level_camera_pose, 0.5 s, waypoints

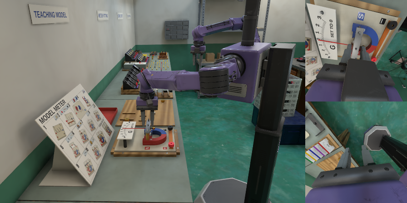R 306 313 1566, 0 100 0, 93 0 -37, 35. L -32 461 945, 0 100 0, 100 0 -4, 30. Base. Camera 558, -1 35 94, 100 2 0
R577578642500600500593500463035 L492615486500600500600500496030 B500500500

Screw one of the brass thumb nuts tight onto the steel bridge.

R577579641500600500593500464035 L481610506500600500584500554042
